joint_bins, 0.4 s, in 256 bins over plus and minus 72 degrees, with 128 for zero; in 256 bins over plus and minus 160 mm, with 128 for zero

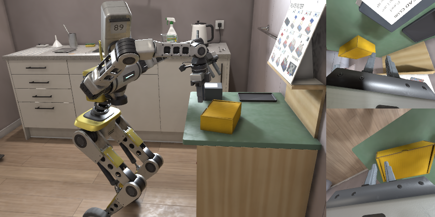R joints 130 14 -126 72 -49 80 44, 521 -97 943, 8 0 -100, 3 100 0, 22. L joints 116 71 -97 111 -85 58 -6, 505 249 964, 61 -37 -70, 68 70 23, 29. Torso joints 236. Base. Camera 821 -1190 1348, -38 85 -37, 92 39 -4

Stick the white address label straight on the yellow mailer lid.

128 128 128 128 128 128 128 51 126 172 132 153 130 116 76 67 128 128 128 128
